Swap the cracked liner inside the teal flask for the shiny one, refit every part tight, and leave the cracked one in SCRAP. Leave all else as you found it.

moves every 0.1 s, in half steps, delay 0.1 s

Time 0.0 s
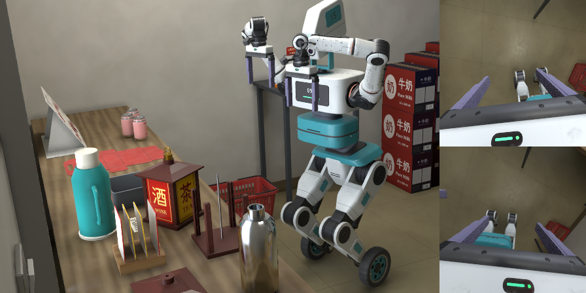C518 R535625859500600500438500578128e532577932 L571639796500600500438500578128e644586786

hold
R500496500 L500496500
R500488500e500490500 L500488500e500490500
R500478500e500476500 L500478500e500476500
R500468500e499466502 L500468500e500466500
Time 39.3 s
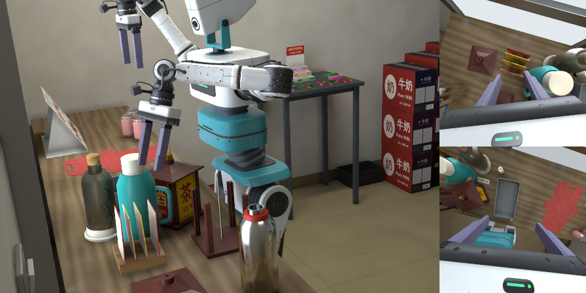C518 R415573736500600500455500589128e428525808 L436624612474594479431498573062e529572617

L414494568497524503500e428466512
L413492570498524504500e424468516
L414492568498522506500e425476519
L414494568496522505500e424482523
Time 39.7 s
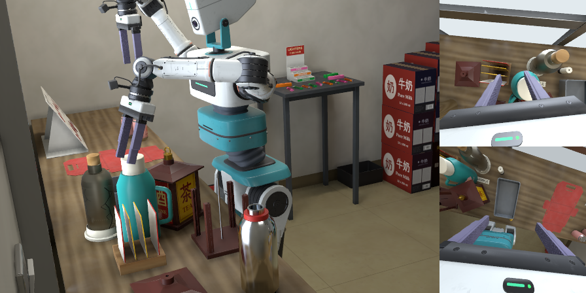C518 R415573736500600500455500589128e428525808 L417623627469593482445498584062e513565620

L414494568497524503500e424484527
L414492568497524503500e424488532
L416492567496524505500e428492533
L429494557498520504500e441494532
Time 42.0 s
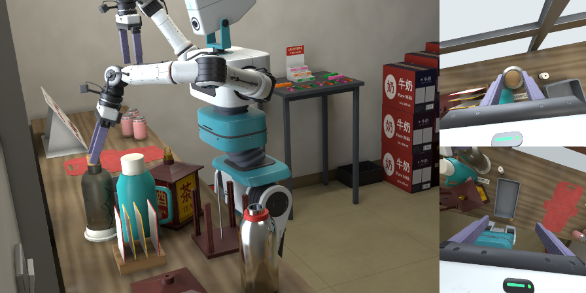C518 R415573736500600500455500589128e428525808 L389629650461591487469500595051e485564630

L500500500500500500460
hold
hold
L500500500500500500462
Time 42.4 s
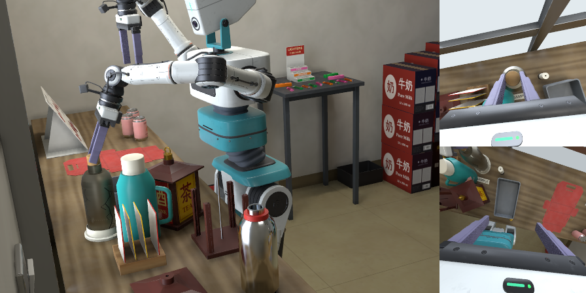C518 R415573736500600500455500589128e428525808 L389629650461591487469500595037e485564630

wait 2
R493508495497498503500
R483520484491494507500
R469532474482490512500
R458542465476486516500
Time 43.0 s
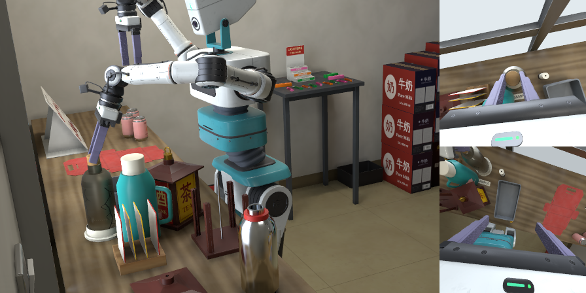C518 R414575734497600497453502588128e427526809 L389629650461591487469500595037e485564630

R456546460473484517500e480518533
R457542458473484519500e483518532
R459538457473486519500e483522532
R461534458473486519500e482526529
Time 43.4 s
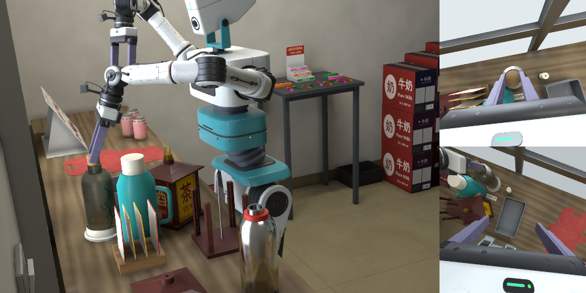C518 R405585726486597478443511581128e422530815 L389629650461591487469500595037e485564630

R463530459473484519500e482526529
R465526460473484519500
R468524461473486519500 L500486500500502500500
R472520463473486519500 L500460500500504500500
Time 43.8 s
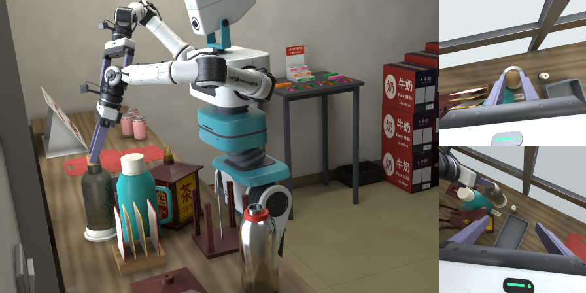C518 R397592717477587457432518571128e418536821 L389629650461591487469500595037e485564630

R476516464473484519500 L500426506500508500500e507470509
R477514467473484519500 L499402517499512502500e507462514
R481512468473484519492 L499392528499516502500e501462518
R484508470473484519500 L499396539500518500500e495464524
